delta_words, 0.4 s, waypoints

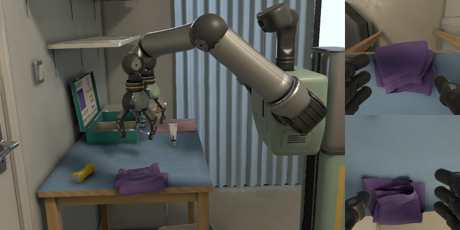R -102 366 1425, 1 100 0, 100 -1 0, 79, tips 0 -49 145, 23 47 147, 0 48 146, -23 47 147. L -130 352 1179, 0 100 -1, -100 0 9, 79, tips 0 49 145, 23 -47 147, 0 -47 147, -23 -47 147. Base. Camera 1352, -1 24 97, 100 3 0

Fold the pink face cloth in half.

R right 4 up 2 away 1 tipaway 0 open 1t500500500i500500500m500500500r500501500 L right 4 up 2 away 1 tipaway 0 open 1t500500500i500500500m500499500r500500500 B433461499
